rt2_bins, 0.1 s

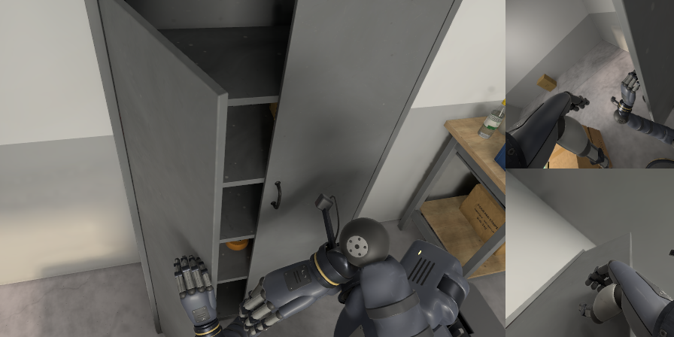R 518 -260 1246, 10 -99 7, 17 9 98, 33, tips 15 23 124, 21 71 126, 4 71 125, -12 71 122, -27 74 109. L 370 -50 1427, 0 0 -100, -100 0 0, 96, tips 15 12 123, 21 -106 124, 4 -106 125, -13 -107 122, -28 -104 102. Camera 549 221 2092, -24 -65 -72, -96 25 9

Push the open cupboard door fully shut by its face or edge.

0 115 121 125 138 125 128 165 128 128 128 128 128 128 128 128 128 128 128 128 128 128 128 128 128 128 128 128 128 0 128 128 128 128 128 128 128 128 128 128 128 128 128 128 128
